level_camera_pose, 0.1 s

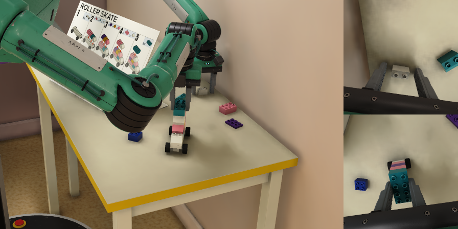R 42 693 1373, 1 100 0, 99 -1 -11, 30. L 126 782 1675, -1 100 1, -97 -1 -25, 54. Base. Camera 799, 1 47 89, 100 -3 0
R511673593501600500599499489030 L532696669499600501403499475054 B500500500

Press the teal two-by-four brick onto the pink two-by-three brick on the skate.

R510674593501600501599499489054 L532696669499600501403499475014
